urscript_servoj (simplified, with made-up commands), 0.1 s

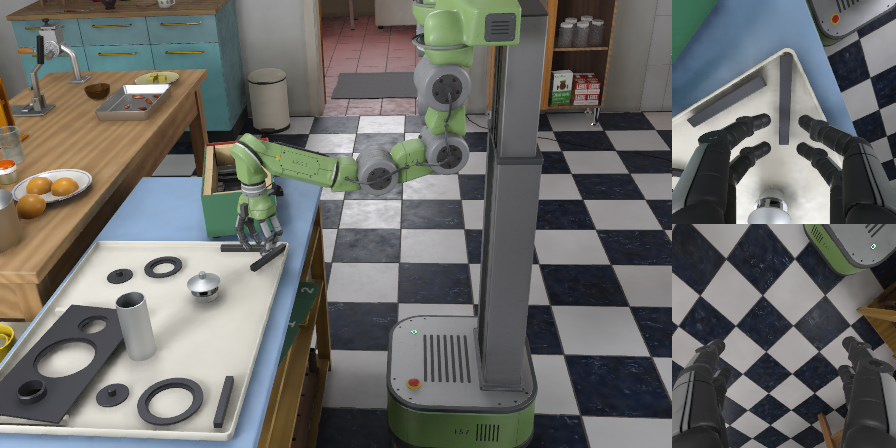R joints 92 -18 65 50 140 119 1, 65 -597 724, 0 0 -100, 69 72 0, 126, tips 18 -74 147, 18 74 147, -18 74 147, -18 -74 147. L joints 11 -4 67 47 56 -143 15, 528 287 842, 1 0 -100, -86 51 0, 30, tips 18 23 146, 18 -23 147, -18 -23 146, -18 23 147. Torso joints 643. Base. Camera 142 1792 1756, 11 -86 -49, -99 -10 -5
right: servoj([1.6112, -0.3212, 1.1258, 0.8745, 2.4385, 2.0743, 0.0216])
right: rq_move(0)
right: set_thumb([0.018, -0.074, 0.147])
right: set_index([0.018, 0.074, 0.147])
right: set_middle([-0.018, 0.074, 0.147])
right: set_ring([-0.018, -0.074, 0.147])
left: servoj([0.1971, -0.0619, 1.1733, 0.8233, 0.9800, -2.4973, 0.2548])
left: rq_move(194)
left: set_thumb([0.018, 0.023, 0.146])
left: set_index([0.018, -0.023, 0.147])
left: set_middle([-0.018, -0.023, 0.146])
left: set_ring([-0.018, 0.023, 0.147])
set_torso([0.643])
set_base([0.000, 0.000, 0.0000])

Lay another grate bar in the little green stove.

left: servoj([0.1975, -0.0543, 1.1610, 0.8159, 0.9762, -2.4921, 0.2504])
left: rq_move(195)
left: set_ring([-0.018, 0.023, 0.146])
set_base([0.000, 0.000, -0.0001])
